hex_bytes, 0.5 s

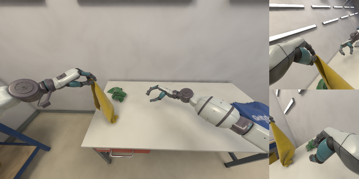R 125 523 497, -80 59 -13, -36 -30 88, 42, tips 21 27 153, 30 89 155, 6 89 155. L -263 332 429, 48 72 50, -49 69 -53, 0, tips 28 -69 148, 30 -86 153, 6 -52 150. Base. Head 0 42. Camera 1507, 0 67 74, 100 0 0

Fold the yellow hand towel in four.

7EF8277D97D984B825A6280080080080080080080080080081E7447D280A7C97D8FFF800800800800800800800800800800800800800800
